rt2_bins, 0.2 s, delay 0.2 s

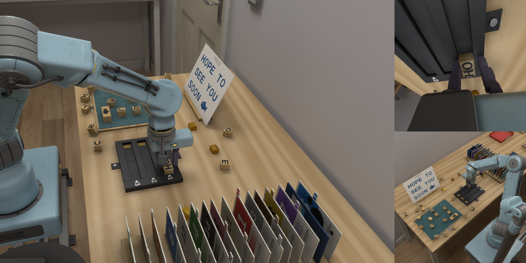R 460 -127 20, 0 -1 -100, 100 1 0, 30. Camera 303 -829 632, 27 77 -58, 95 -30 5

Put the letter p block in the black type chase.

0 128 148 142 128 128 107 134
